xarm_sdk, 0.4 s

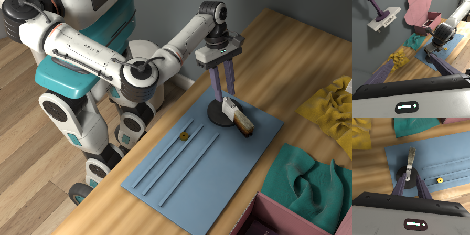R 483 26 116, 30 -17 -94, -48 -88 0, 35. L 437 253 387, 62 -51 -60, -73 -65 -20, 128. Camera 728 -759 1041, -29 54 -79, 89 46 0
right.set_servo_cartesian([482.8, 26.1, 115.5, 179.8, -20.4, -28.9])
right.set_gripper_position(233)
left.set_servo_cartesian([437.4, 253.1, 387.1, -161.1, -50.9, -63.3])
left.set_gripper_position(850)

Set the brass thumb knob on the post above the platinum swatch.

right.set_servo_cartesian([441.7, -59.1, 91.9, 179.9, -7.4, -15.9])
left.set_servo_cartesian([437.6, 251.9, 387.3, -161.0, -50.8, -63.2])
